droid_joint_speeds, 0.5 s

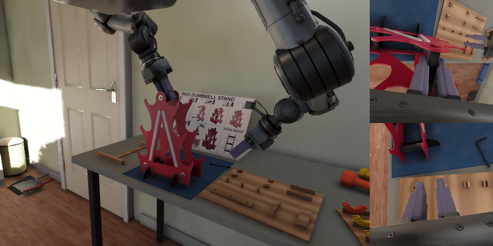R joints -11 34 -2 93 -82 -14 172, 286 -232 135, -3 67 -74, 100 4 0, 20. L joints 71 33 -109 138 -49 -47 -4, 242 10 292, 19 -44 -88, -1 -90 45, 14. Torso joints 651. Base. Camera -415 -477 400, 82 52 -24, 54 -84 4

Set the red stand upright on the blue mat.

[0.00, 0.00, 0.00, 0.00, 0.00, 0.00, 0.00, 0.79, 0.04, -0.27, 0.03, -0.09, -0.29, -0.01, 0.36, 1.00, 0.000, 0.000, 0.000, 0.000]
